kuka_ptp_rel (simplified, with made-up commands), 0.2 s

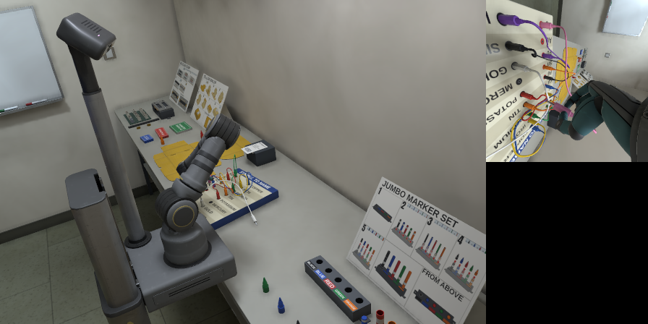R joints -5 47 65 131 32 -50 -121, 292 406 165, 76 14 -63, -19 98 0, 2, tips 15 28 90, 15 47 92, 5 38 53. Torso joints 586. Base. Camera -123 -1073 981, 32 84 -45, 90 -42 -14

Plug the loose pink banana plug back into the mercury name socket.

PTP_REL {A1 -5.87, A2 6.56, A3 -5.14, A4 -3.50, A5 -3.80, A6 -5.73, A7 1.82}
GRIP(0.6)
